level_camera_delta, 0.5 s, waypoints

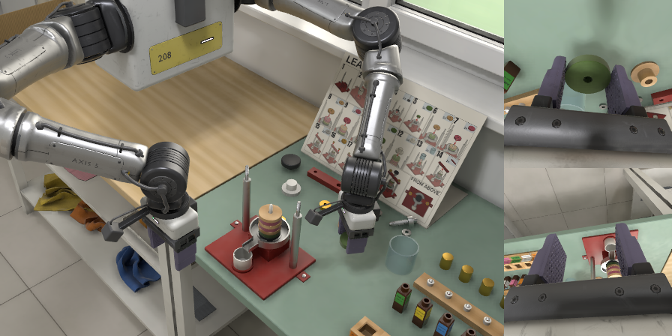R -124 748 700, 0 100 0, -68 0 73, 60. L 235 907 887, 1 100 0, -17 0 99, 49. Base. Camera 994, 1 63 78, 100 -2 0

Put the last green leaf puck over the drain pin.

R500499500500500500500 L410410560500448501498 B499500500
